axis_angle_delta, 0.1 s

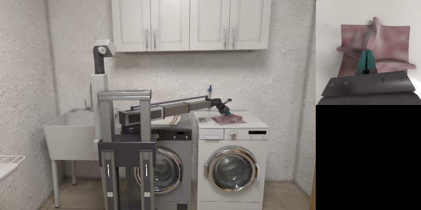R 600 -832 914, 31 -67 -68, -91 -42 0, 2. Base. Camera -1511 -242 1461, 98 3 -21, 3 -100 -2

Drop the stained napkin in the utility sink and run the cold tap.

position: 0.0 0.0 2.9; rotation: -0.92 -0.40 0.03 0.7; gripper: 0.5
